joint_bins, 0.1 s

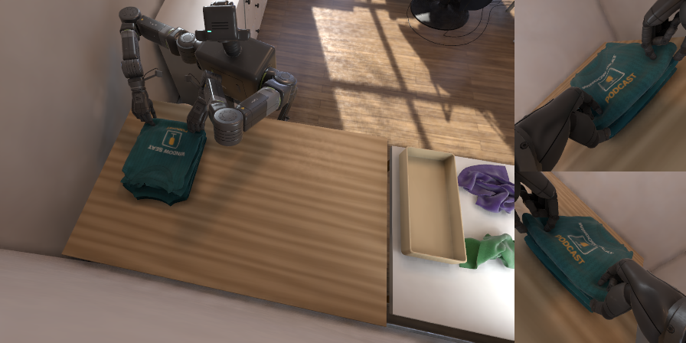R joints 101 95 -88 140 87 -48 13, 367 -256 84, 7 14 -99, 81 57 14, 18, tips 15 24 124, 15 70 125, 6 43 74, -10 41 66, -21 39 59. L joints 118 -4 -96 134 66 -104 139, 305 -65 83, 14 -7 -99, -99 -1 -14, 18, tips 15 -24 124, 15 -70 125, 6 -44 74, -10 -40 66, -21 -39 60. Torso joints 178. Base. Camera 730 499 1070, -34 -21 -92, -49 87 -1

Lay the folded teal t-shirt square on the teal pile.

128 128 129 128 128 126 129 46 128 128 128 128 128 128 128 128 128 128 128 128 128 128 128 127 130 129 128 128 130 127 47 128 128 128 128 128 128 128 128 128 128 128 128 128 128 128 128 128 128 128
